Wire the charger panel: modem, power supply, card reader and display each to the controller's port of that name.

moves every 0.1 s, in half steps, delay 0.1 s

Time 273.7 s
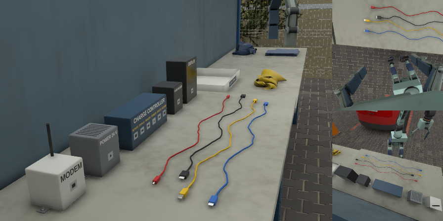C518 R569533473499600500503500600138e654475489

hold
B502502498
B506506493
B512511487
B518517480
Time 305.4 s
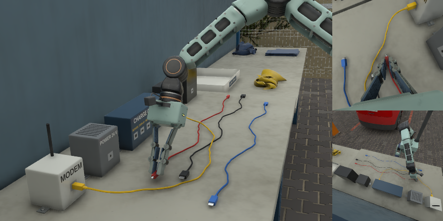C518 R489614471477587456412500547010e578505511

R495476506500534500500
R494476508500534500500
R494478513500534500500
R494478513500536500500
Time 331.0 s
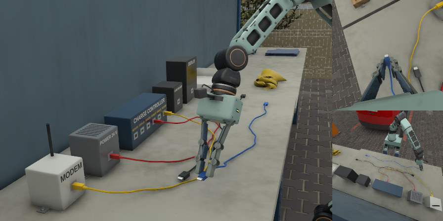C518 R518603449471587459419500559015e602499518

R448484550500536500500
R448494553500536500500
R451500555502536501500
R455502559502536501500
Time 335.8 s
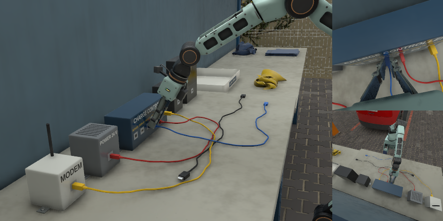C518 R485608548454587519538499592015e593510519

R496496502499500504500
R500498500500500503500
R504498498500500500500
R504498498
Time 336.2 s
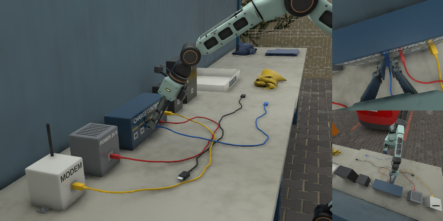C518 R485608548454587519538500592015e594508519

hold
hold
R503500500500500500513
R500500500
R499500502
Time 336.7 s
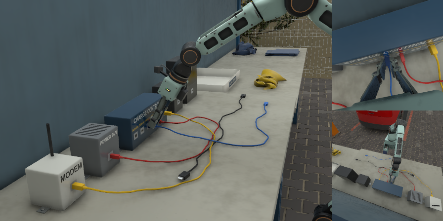C518 R485608548454587519538500592017e594508519

hold
R500500500
R501494498
R514474493e516480487
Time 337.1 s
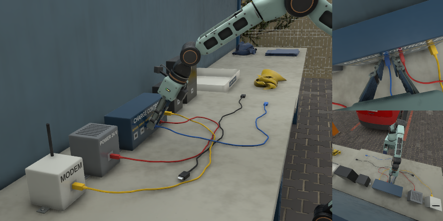C518 R485608548454587519538500592029e594508519

R532454493500502500500
R556444505500504500500
R574452523500510500500
R585476542501518498500
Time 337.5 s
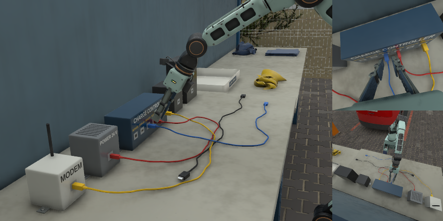C518 R492599547454586520540500592029e601500517

R587496558501524498500
R588506566500530497500
R590506567500536497500
R589504565501538498500
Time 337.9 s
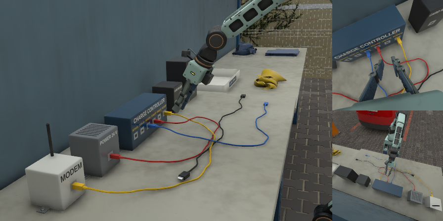C518 R511597559458586527555500584029e611490515

R589504565501538498500
R589504565501538498500
R588506566501540498500
R590506567501540498500
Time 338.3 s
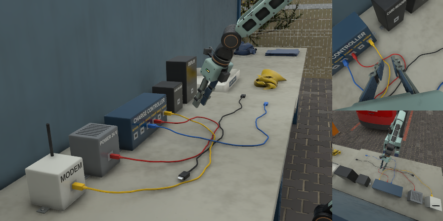C518 R531598573467587538576501565029e616487511

R589504565501538498500
R588504563501538498500
R589506565501538498500
R589506565501538498500
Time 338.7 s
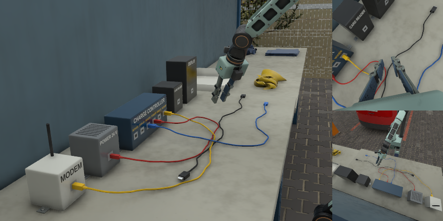C518 R548599586478587545590500543029e618486510

R589504565501538498500
R588504563500536500500
R589506565500536500500
R589506565501538498500
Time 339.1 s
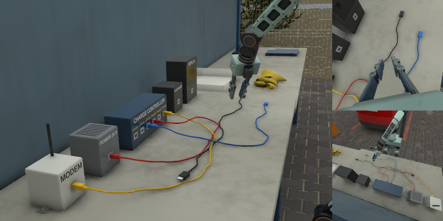C518 R570600602493587549599501512029e617486512

R589506562500538497500
R589504562501538498500
R589504565501536498500
R586506562500530500500
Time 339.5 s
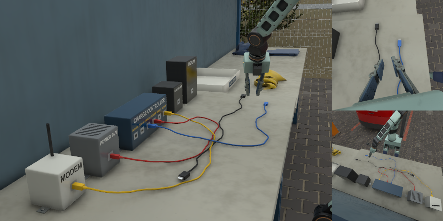C518 R590601616508587549599500483029e613488517

R580504557500526500500
R566502545501518498500
R544502532501510498500
R521502515
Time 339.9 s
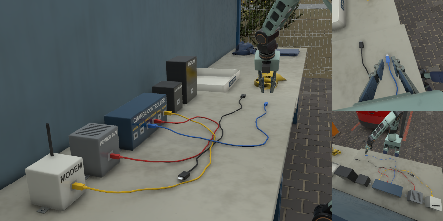C518 R607602629518587547594500465029e611490527

hold
hold
R500500500
hold
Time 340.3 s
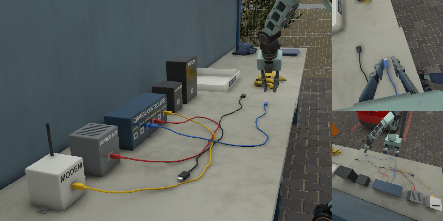C518 R610602630519587546593500463029e611490529

R496508502500502500500
R486522504
R482540506500504500500
R485552506500506500500
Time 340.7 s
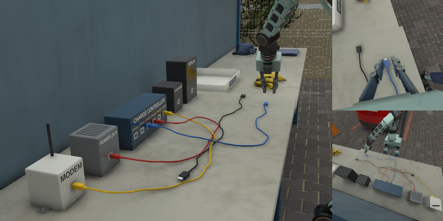C518 R610604631519587546593500462029e609492529

R486554504
R493544502
R498530499
R501522498
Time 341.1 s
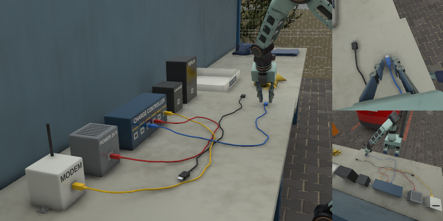C518 R606615632521586546591499460029e602499533

R500514500
R500506500
hold
hold
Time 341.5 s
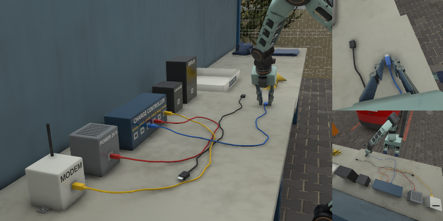C518 R606618632520586546592500460028e601500534

R503506500498500499490
R503506500498500499490
R503506500498500499473
R505504497498502499500
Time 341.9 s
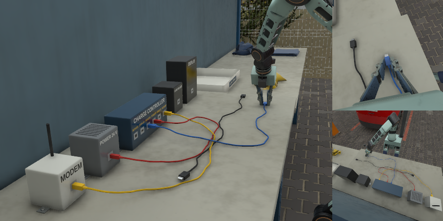C518 R606618632520586546592501460019e601500534

hold
R504504498
hold
hold
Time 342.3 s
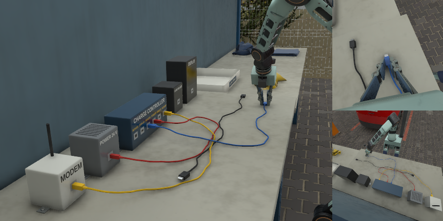C518 R606618632520586546591501460016e601500534

R503494500498498499500
R500472500
R490452499500490500500
R480444499500478500500
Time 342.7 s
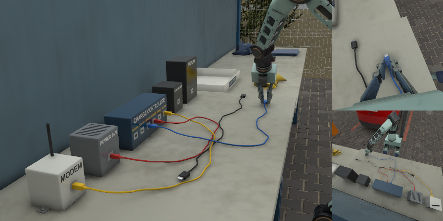C518 R606614632519587546592500461015e602499534

R472448500500470500500
R463452500500466500500
R452462499500464500500
R446474499500464500500
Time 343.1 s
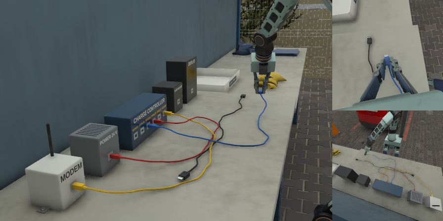C518 R599603632508587549599500484015e612489531

R440484500500464500500
R439494498500464500500
R439498498499464502500
R439500498499464502500
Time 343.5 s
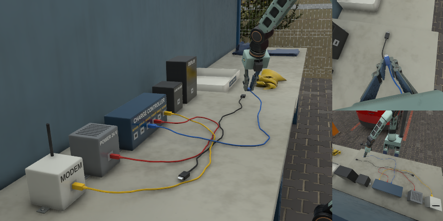C518 R586600631495587550599499512015e618485534

R438500500499464502500
R437502497499464502500
R437502497500464503500
R439500498500464503500
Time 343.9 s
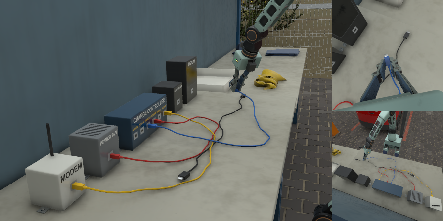C518 R573600631483587547594499535015e621484541

R439500498499462502500
R437500497499462502500
R439502495499464502500
R440502497499464502500
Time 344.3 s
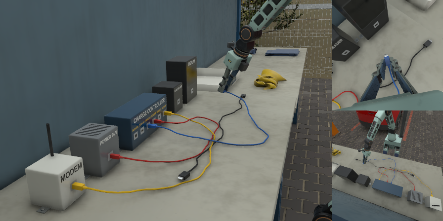C518 R558600630469587539578500562015e625485551

R439502498499464502500
R439500498500464503500
R440502497502464501500
R440500497502464501500
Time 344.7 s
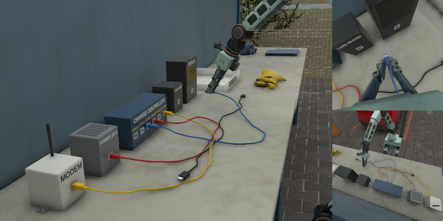C518 R544601630459586529558500581015e626488562

R443500496499468502500
R449502499499476502500
R464502499499486502500
R484500497
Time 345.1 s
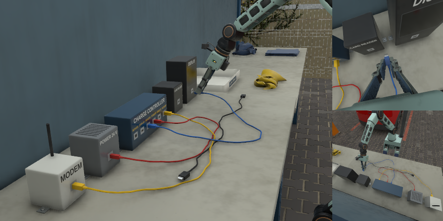C518 R534601630454587520541500591015e626494571

R498498499502498501500
hold
hold
hold
R489502485
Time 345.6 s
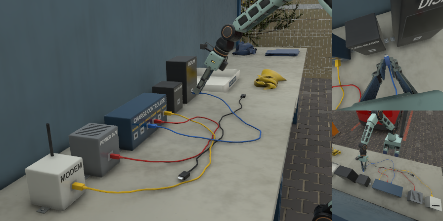C518 R532601629453586519538500593015e625495572

R478506471
R470510461
R467512459498500499500
R467518467
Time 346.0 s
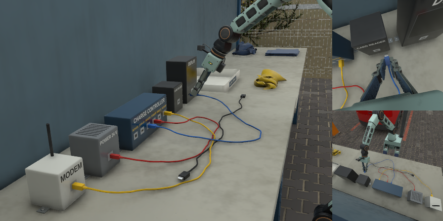C518 R528602624453586519538500592015e622496569

R468522479
R474522491
R480520499
R490512502
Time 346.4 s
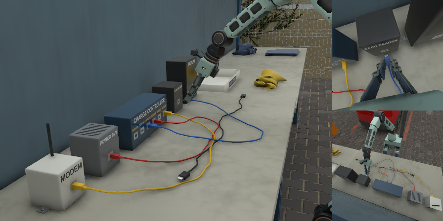C518 R521606619454587519538500592015e616499567

hold
hold
R500500500
hold
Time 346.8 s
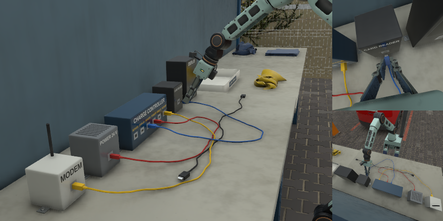C518 R520608619454587519538500593015e615500568

R493500502
R486500504
R485500506
R485498506
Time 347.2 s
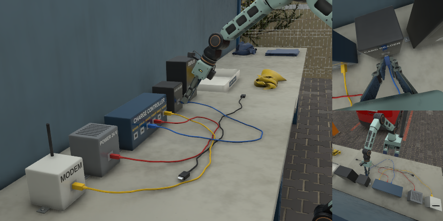C518 R518608620454587519538500593015e614501568

R485498506502500501500
R481498507
R475498511503500505500
R473496514504500508500
